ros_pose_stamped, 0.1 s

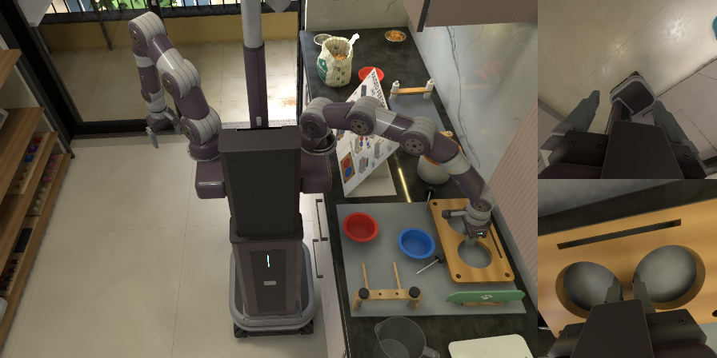R -220 -670 26, 0 -12 -99, -100 3 0, 22. L 238 368 121, 0 0 -100, 64 -77 0, 94. Base. Camera -950 -27 1260, 64 1 -77, -4 -100 -4
right_pose: {position: {x: -0.2196, y: -0.6703, z: 0.0260}, orientation: {x: 0.696, y: -0.716, z: 0.041, w: 0.042}}
right_gripper: {position: 0.0219}
left_pose: {position: {x: 0.2376, y: 0.3684, z: 0.1205}, orientation: {x: -0.941, y: -0.339, z: -0.002, w: 0.001}}
left_gripper: {position: 0.0940}
base: {forward: 0.0000, left: 0.0000, turn_left: 0.000}

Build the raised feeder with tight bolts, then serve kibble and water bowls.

right_pose: {position: {x: -0.2196, y: -0.6705, z: 0.0259}, orientation: {x: 0.696, y: -0.716, z: 0.042, w: 0.042}}
right_gripper: {position: 0.0007}
left_pose: {position: {x: 0.2376, y: 0.3683, z: 0.1205}, orientation: {x: -0.941, y: -0.339, z: -0.003, w: 0.001}}
